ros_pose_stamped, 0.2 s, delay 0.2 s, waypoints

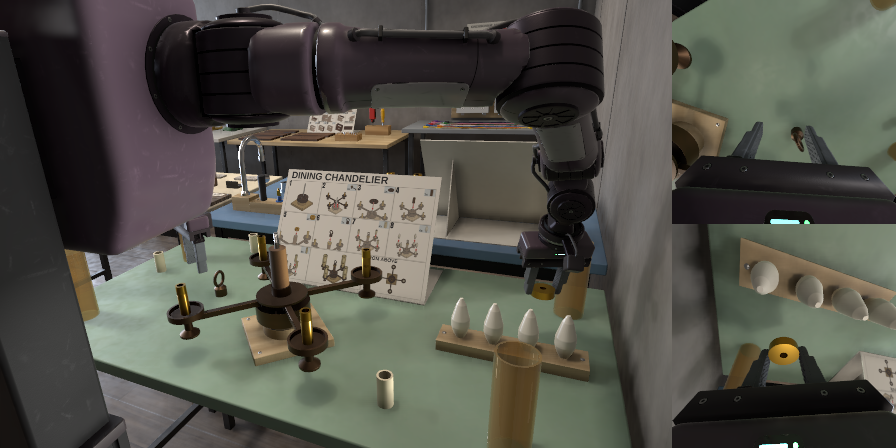R 487 -560 894, 33 10 -94, -29 96 0, 41. L 394 167 898, -1 0 -100, 53 85 0, 59. Base. Camera -360 -500 1308, 87 36 -33, 37 -93 -5
right_pose: {position: {x: 0.4868, y: -0.5603, z: 0.8944}, orientation: {x: -0.146, y: 0.974, z: 0.026, w: 0.172}}
right_gripper: {position: 0.0406}
left_pose: {position: {x: 0.3940, y: 0.1669, z: 0.8985}, orientation: {x: -0.274, y: -0.962, z: -0.001, w: 0.005}}
left_gripper: {position: 0.0592}
base: {forward: 0.0000, left: 0.0000, turn_left: 0.000}

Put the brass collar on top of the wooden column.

right_pose: {position: {x: 0.4794, y: -0.5211, z: 0.9256}, orientation: {x: -0.225, y: 0.959, z: 0.041, w: 0.169}}
right_gripper: {position: 0.0012}
left_pose: {position: {x: 0.3948, y: 0.1680, z: 0.8980}, orientation: {x: -0.275, y: -0.961, z: -0.001, w: 0.002}}
base: {forward: -0.0005, left: 0.0008, turn_left: 0.000}
